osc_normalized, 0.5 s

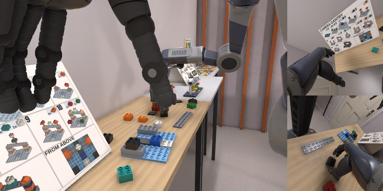R 357 -301 35, 0 0 -100, -18 98 0, 47, tips 15 16 124, 23 77 125, 6 78 126, -10 41 66, -21 40 59. L 349 310 260, 0 0 -100, -100 0 0, 96, tips 15 12 123, 21 -106 124, 4 -106 125, -13 -107 122, -28 -104 102. Base. Camera 276 452 296, 21 -94 -26, -98 -20 -5

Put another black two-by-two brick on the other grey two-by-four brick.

[0.001, 0.001, -0.074, 0.000, 0.000, 0.000, 0.34, 0.001, 0.040, 0.000, 0.000, -0.048, 0.000, 0.000, -0.055, 0.000, 0.000, 0.000, 0.000, 0.000, 0.000, 0.000, 0.000, 0.000, 0.000, 0.000, 0.000, 0.000, -1.00, 0.000, 0.000, 0.000, 0.000, 0.000, 0.000, 0.000, 0.000, 0.000, 0.000, 0.000, 0.000, 0.000, 0.000, 0.000, 0.000, 0.000, 0.000]
